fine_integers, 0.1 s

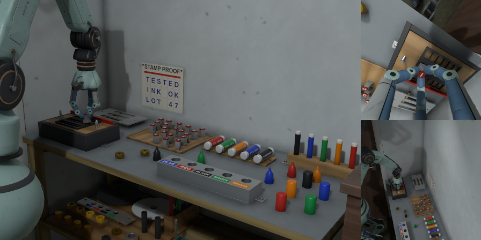R 332 188 95, -2 4 -100, -17 98 4, 13, tips 0 -12 146, 13 8 146, -13 8 146. Base. Camera -409 -1071 517, 65 70 -29, 74 -68 1
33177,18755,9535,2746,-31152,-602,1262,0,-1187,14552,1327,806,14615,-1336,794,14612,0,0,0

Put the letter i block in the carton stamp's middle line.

33170,18698,9146,2739,-31156,-611,0,0,-584,14253,-212,249,13851,258,278,13814,-6,1,0
